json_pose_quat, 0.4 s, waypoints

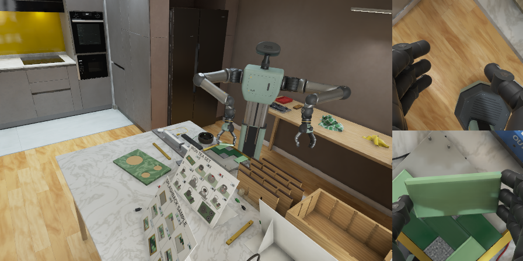R 535 -143 156, 45 8 -89, 28 -96 6, 98, tips 0 -61 145, 23 54 147, 0 54 147, -23 54 147. L 477 381 242, 40 14 -90, 22 -97 -6, 62, tips 0 41 145, 23 -39 147, 0 -39 147, -23 -39 147. Base. Camera 2100 101 1080, -84 -26 -47, -33 94 7
{"right": {"position": [0.535, -0.143, 0.156], "rotation": [0.004, -0.961, -0.145, -0.236], "gripper": 0.098, "thumb": [0.000, -0.061, 0.145], "index": [0.023, 0.054, 0.147], "middle": [0.000, 0.054, 0.147], "ring": [-0.023, 0.054, 0.147]}, "left": {"position": [0.477, 0.381, 0.242], "rotation": [0.052, -0.971, -0.101, -0.212], "gripper": 0.062, "thumb": [0.000, 0.041, 0.145], "index": [0.023, -0.039, 0.147], "middle": [0.000, -0.039, 0.147], "ring": [-0.023, -0.039, 0.147]}, "base": [0.000, 0.000, 0.000]}

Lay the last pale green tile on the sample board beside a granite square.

{"right": {"position": [0.555, -0.075, 0.141], "rotation": [-0.024, -0.904, -0.353, -0.239], "gripper": 0.083, "thumb": [0.000, -0.039, 0.145], "index": [0.023, 0.042, 0.148], "middle": [0.000, 0.043, 0.147], "ring": [-0.023, 0.042, 0.147]}, "left": {"middle": [0.000, -0.039, 0.146]}}
